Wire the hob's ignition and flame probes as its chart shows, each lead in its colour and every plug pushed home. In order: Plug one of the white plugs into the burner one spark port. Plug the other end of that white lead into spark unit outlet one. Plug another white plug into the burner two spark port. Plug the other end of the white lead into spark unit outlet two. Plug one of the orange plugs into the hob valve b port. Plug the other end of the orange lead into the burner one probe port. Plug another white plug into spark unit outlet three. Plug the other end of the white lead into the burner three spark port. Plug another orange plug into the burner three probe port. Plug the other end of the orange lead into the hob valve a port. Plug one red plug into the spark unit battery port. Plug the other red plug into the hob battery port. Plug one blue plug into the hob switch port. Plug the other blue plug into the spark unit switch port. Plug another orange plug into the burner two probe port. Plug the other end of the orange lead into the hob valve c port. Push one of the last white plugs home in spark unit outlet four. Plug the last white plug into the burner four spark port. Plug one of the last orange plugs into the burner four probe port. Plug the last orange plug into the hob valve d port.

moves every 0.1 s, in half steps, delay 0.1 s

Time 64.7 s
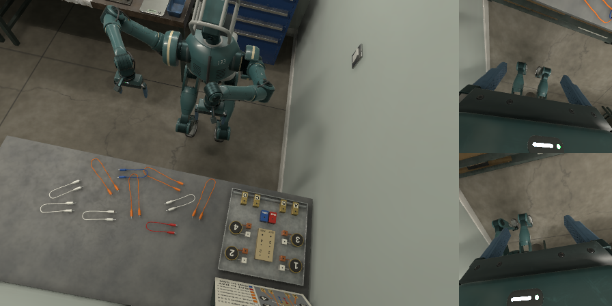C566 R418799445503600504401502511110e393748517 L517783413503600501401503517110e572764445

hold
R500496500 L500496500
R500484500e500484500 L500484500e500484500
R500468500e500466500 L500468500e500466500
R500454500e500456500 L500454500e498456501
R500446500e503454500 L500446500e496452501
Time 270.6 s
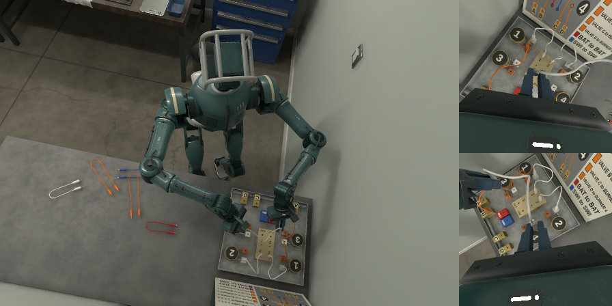C566 R560803290549584477455502411011e460762339 L601806298516583446402506480011e631771388

B507519502
B506517502
B506515502
B505512501
B504510501
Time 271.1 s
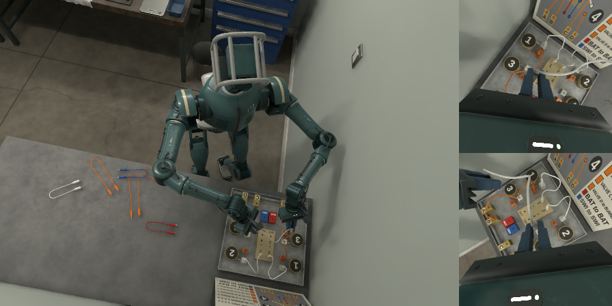C566 R572803290549584478455502411011e472762337 L613806298517583446402506479011e642771388

B503508501
B503506501
B502504500
hold
hold
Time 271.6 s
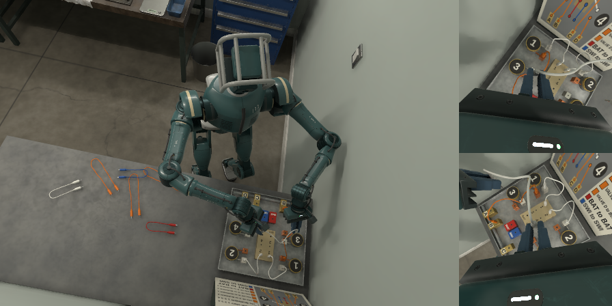C566 R576803289549584478456502410011e477762337 L617806297517583446402506479011e647770388

hold
hold
hold
R502504499 L500504497500498500500
R500508497 L502510493500496500500
R502516496 L502520487500494500500
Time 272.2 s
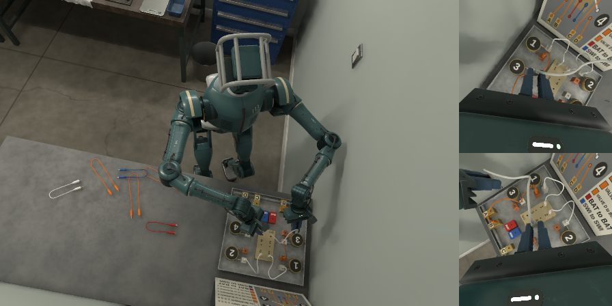C566 R576804289549584478456502410011e477762337 L617806297517583446403506478011e646771387

R502520493500502500500 L501526486500492500500
R503524492 L501532483500490500500
R502528490500502500500 L501536483500490500500
R502532490500504500500 L503540485500490500500
R501534489 L502542487500490500500
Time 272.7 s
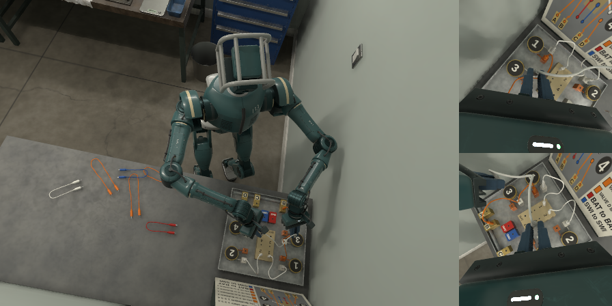C566 R577810287549584477455503411011e478765336 L618814293521583448405506471011e642774384

R499536490500502500500 L502542490500494500500
R501536492500502500500 L500542494
R501534492500504500500 L497544497
R498534491 L499542498500498500500e493514498
R498534491500502500500 L498542501
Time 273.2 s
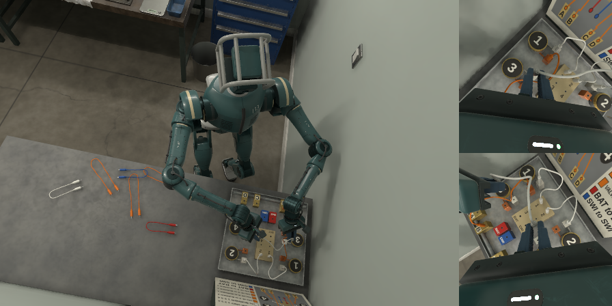C566 R577819284548584476452503412011e479770336 L618826291524583450406506466011e639780382

R499536493500504500500 L498540501500500500500
R500532494 L498538501
R499528496 L500530503
R499520496 L498522504
R500512497499502498500 L498516501
